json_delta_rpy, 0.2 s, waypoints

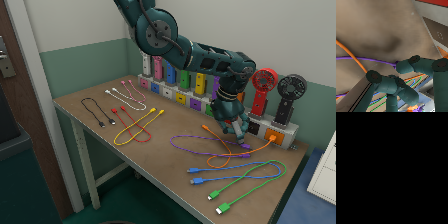R 443 -221 18, 12 -42 -90, 24 -87 43, 25, tips 0 29 104, 14 8 136, -14 8 136. Base. Camera -111 -419 439, 64 58 -50, 68 -73 1

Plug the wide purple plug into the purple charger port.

{"arm": {"position": {"x": 0.9, "y": -2.9, "z": -12.3}, "rotation": {"roll": 0.1, "pitch": -0.1, "yaw": 0.0}, "thumb": {"thumb_x": 0.0, "thumb_y": -0.1, "thumb_z": 0.0}, "index": {"index_x": -0.3, "index_y": 0.1, "index_z": 0.0}, "middle": {"middle_x": 0.2, "middle_y": 0.2, "middle_z": 0.0}}}
